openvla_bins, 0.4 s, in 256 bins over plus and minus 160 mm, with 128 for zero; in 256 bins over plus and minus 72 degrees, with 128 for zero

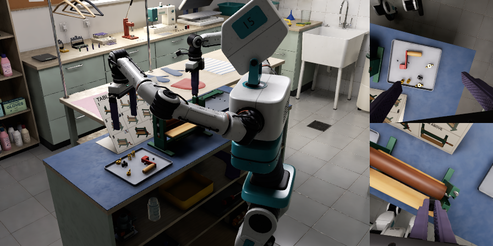R 52 -161 1847, 1 90 43, 43 -40 81, 11. L -242 -14 1482, 2 90 44, -37 42 -83, 128. Base. Camera 922, -2 -90 -44

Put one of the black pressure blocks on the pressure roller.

142 127 159 128 154 141 1 128 128 128 128 128 128 255 128 128 128
